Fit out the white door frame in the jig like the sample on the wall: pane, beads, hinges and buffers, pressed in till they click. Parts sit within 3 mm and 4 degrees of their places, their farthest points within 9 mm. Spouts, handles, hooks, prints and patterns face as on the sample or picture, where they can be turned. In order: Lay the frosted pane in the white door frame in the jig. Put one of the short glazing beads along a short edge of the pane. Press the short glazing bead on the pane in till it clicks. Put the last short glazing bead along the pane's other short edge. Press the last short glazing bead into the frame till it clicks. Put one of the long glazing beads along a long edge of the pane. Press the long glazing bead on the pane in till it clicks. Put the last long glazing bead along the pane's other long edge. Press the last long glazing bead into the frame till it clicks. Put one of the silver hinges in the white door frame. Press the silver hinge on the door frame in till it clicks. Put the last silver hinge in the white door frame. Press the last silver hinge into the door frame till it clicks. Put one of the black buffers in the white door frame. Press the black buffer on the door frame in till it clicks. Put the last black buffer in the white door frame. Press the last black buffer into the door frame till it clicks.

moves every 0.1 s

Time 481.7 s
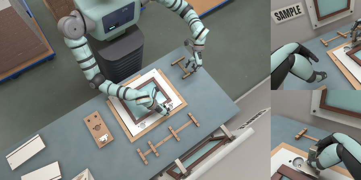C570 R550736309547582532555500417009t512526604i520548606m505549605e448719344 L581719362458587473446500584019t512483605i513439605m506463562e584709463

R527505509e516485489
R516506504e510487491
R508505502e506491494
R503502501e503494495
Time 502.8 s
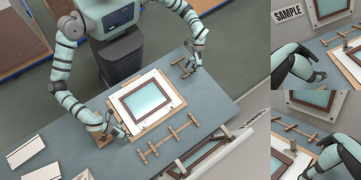C570 R490730279543584534562500421057t513491604i513584605m505537562e401703330 L580719362458587473446500584019t512483605i513439605m506463562e584709463

R480501507500498500500t500513501i500490500
R469502510499497500500t500512500
R460502514500496500500t500511500i500493499
R453503517500495500500t500512500i500490500
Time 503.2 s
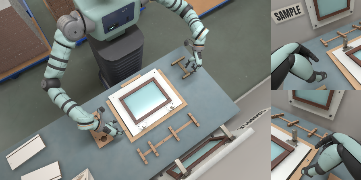C570 R478732283541584535565500424037t513506605i513573606m505537562e390702335 L580719362458587473446500584019t512483605i513439605m506463562e584709463

R448504517500495500500t500512500i500489500e465497524
R447504517501495500500t500510500i500490500
R448505518501495500500t500507500i500494500
R450506517500495500500t500502500i500496500
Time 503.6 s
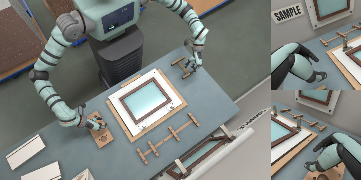C570 R455734290539584538570500429019t513518605i513561606m505537562e375699346 L580719362458587473446500584019t512483605i513439605m506463562e584709463

R457506515500495500500t500499500
R466507512501496500500t500504499i500494499m500500499
R477507508t500502500i499500500m500499500
R488506505500499500500
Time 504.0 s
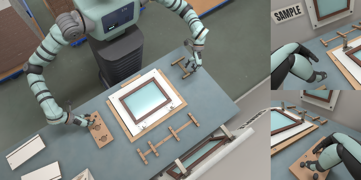C570 R439738295537584540574499432014t513520604i513556605m506537562e367698355 L580719362458587473446500584019t512483605i513439605m506463562e584709463

R495504503m500500501
Ri500501500
hold
hold
R501500502
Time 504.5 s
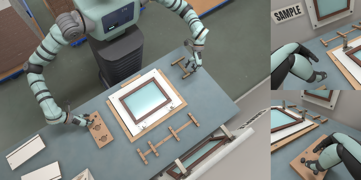C570 R438739296537584540574499433015t513520605i513559605m506537563e367699356 L580719362458587473446500584019t512483605i513439605m506463562e584709463

R502503503
R504506505
R506508506
R507510507501500501500
